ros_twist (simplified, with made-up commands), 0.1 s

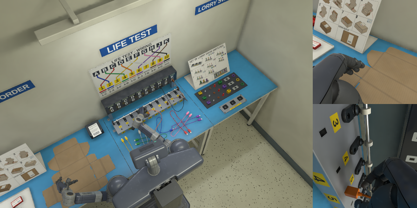R 629 -270 78, 0 -76 -64, 100 -1 0, 12, tips 15 28 124, 15 67 125, 6 43 74, -10 41 66, -22 39 59. L 408 501 180, 49 -42 -77, -65 -76 0, 96, tips 15 12 123, 21 -106 124, 4 -106 125, -13 -107 122, -28 -104 102. Base. Camera -353 154 1855, 48 -25 -84, -53 -85 -5

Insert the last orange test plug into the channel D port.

right_twist: {linear: {x: -0.001, y: 0.056, z: 0.024}, angular: {x: 0.00, y: 0.00, z: 0.00}}
right_gripper: {position: 0.012}
right_thumb: {thumb_x: 0.000, thumb_y: 0.000, thumb_z: 0.000}
right_index: {index_x: 0.000, index_y: 0.000, index_z: 0.000}
right_middle: {middle_x: 0.000, middle_y: 0.000, middle_z: 0.000}
right_ring: {ring_x: 0.000, ring_y: 0.000, ring_z: 0.000}
right_little: {little_x: 0.000, little_y: 0.000, little_z: 0.000}
left_twist: {linear: {x: 0.000, y: 0.000, z: 0.000}, angular: {x: 0.00, y: 0.00, z: 0.00}}
left_gripper: {position: 0.096}
left_thumb: {thumb_x: 0.000, thumb_y: 0.000, thumb_z: 0.000}
left_index: {index_x: 0.000, index_y: 0.000, index_z: 0.000}
left_middle: {middle_x: 0.000, middle_y: 0.000, middle_z: 0.000}
left_ring: {ring_x: 0.000, ring_y: 0.000, ring_z: 0.000}
left_little: {little_x: 0.000, little_y: 0.000, little_z: 0.000}
cmd_vel: {linear: {x: 0.000, y: 0.000}, angular: {z: 0.00}}
